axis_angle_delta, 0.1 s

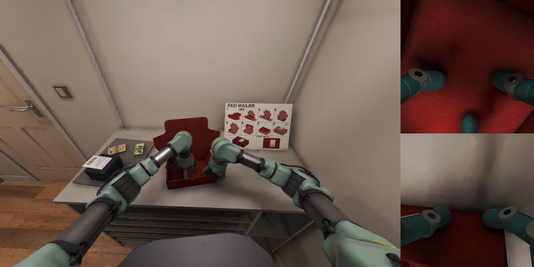R 532 -123 39, 24 2 -97, -87 45 -21, 41, tips 0 -28 146, 21 14 145, -28 15 146. L 560 29 16, 1 0 -100, 51 86 1, 55, tips 0 36 145, 29 -17 144, -32 -16 145. Base. Camera 110 -8 634, 79 -7 -61, -9 -100 0

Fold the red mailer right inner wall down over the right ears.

right position: 0.1 -0.2 0.0; rotation: 1.00 0.01 0.01 0.8; gripper: 3.8; thumb: 0.0 0.5 0.0; index: -0.1 -0.3 0.1; middle: -0.1 0.1 0.1
left position: -0.3 0.1 -1.1; rotation: 0.35 0.91 -0.23 0.8; gripper: 6.3; thumb: 0.0 0.4 0.2; index: 0.5 -0.3 0.2; middle: -0.2 -0.4 0.2
base: 0.0 0.0 0.0
